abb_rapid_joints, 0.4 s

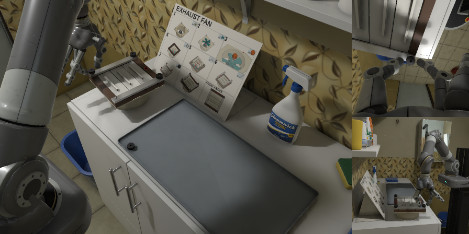R joints -16 44 36 85 -46 72 -144, 527 398 133, -4 0 -100, -100 -3 4, 33, tips 0 -29 176, 30 124 157, 0 27 178, -30 125 157. Torso joints 782. Camera 26 -463 809, 53 47 -71, 65 -76 -2
MoveAbsJ [-16.0,43.9,36.0,85.1,-46.1,72.2,-144.1], vmax, fine, tool0;
g_MoveTo 32.7;
Set_thumb [0.0,-29.3,175.8];
Set_index [30.3,124.4,157.1];
Set_middle [0.0,26.7,178.2];
Set_ring [-30.3,124.8,156.8];
Set_torso [782.3];

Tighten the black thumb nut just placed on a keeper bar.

MoveAbsJ [-16.4,44.0,35.4,85.2,-45.7,71.6,-141.7], vmax, fine, tool0;
g_MoveTo 17.7;
Set_thumb [0.0,-21.7,175.8];
Set_index [30.3,124.5,157.4];
Set_middle [0.0,19.9,178.2];
Set_ring [-30.3,124.5,157.2];
